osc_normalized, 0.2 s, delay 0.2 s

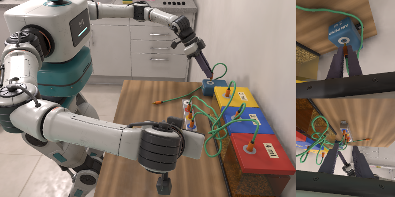R 535 -401 177, 21 79 -57, -97 26 0, 36. L 686 74 98, 58 -20 -79, 32 95 0, 11. Base. Camera 482 -857 603, -7 81 -58, 100 9 1

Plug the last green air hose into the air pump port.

[0.000, 0.000, 0.000, 0.000, 0.000, 0.000, 0.44, 0.001, -0.006, -0.029, 0.011, 0.029, -0.014, 1.00, 0.000, 0.000, 0.000]
